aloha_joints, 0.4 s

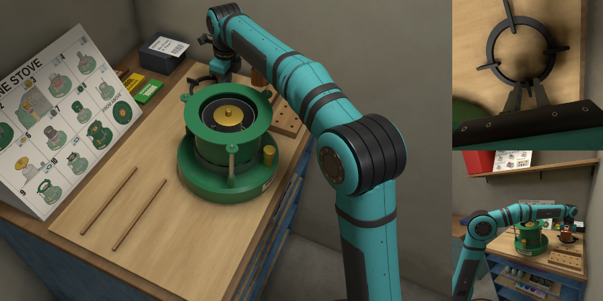R joints 54 23 76 0 80 142, 555 -667 46, 0 0 -100, -26 -97 0, 24. Camera 366 248 827, 13 -64 -75, -98 -20 0
[0.934, 0.408, 1.324, 0.003, 1.403, 2.472, 0.22]

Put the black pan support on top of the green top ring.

[0.933, 0.409, 1.342, 0.003, 1.384, 2.473, 0.22]
